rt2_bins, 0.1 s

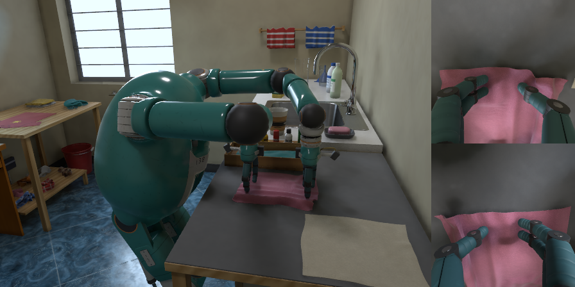R 308 -27 17, -1 2 -100, -1 100 2, 50, tips 0 -34 145, 12 33 146, -12 33 146. L 494 -23 18, 1 3 -100, 0 -100 -3, 49, tips 0 34 146, 12 -33 147, -12 -33 146. Base. Camera 516 -1000 524, -29 89 -35, 95 30 -4

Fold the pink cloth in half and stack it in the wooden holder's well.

0 128 128 128 128 128 128 157 128 130 128 128 126 128 128 126 128 128 128 128 128 128 128 157 128 126 127 128 130 128 128 130 128 128 128 128
